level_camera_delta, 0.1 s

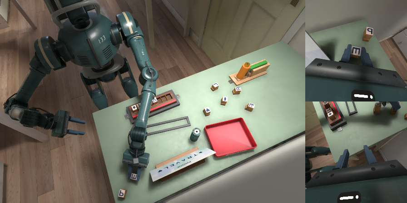R -384 745 293, 67 74 7, 12 -1 -99, 45. L -140 842 86, -17 67 -73, -97 0 22, 28. Base. Camera 884, -6 87 49, 100 7 0

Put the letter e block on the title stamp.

R500500500500500500500 L500500500500500500492 B500500500
